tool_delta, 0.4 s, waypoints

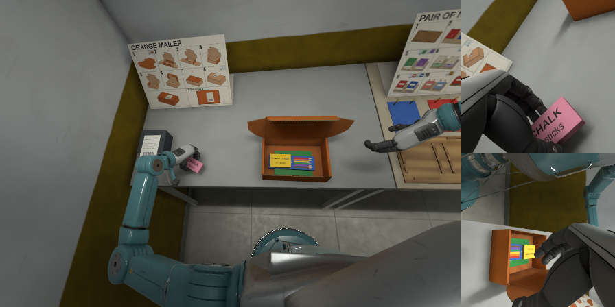R 356 602 276, -23 85 48, -83 9 -56, 66, tips 15 7 124, 21 87 125, 4 87 125. L -275 776 299, 1 100 2, -57 2 -82, 40, tips 15 -8 124, 21 -63 126, 4 -62 126. Base. Camera 1648, -14 91 38, 99 15 0

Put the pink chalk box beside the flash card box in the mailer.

R500500500t500500500i500500500m500500500 L616420454500500470486t501485499i500508498m500506498
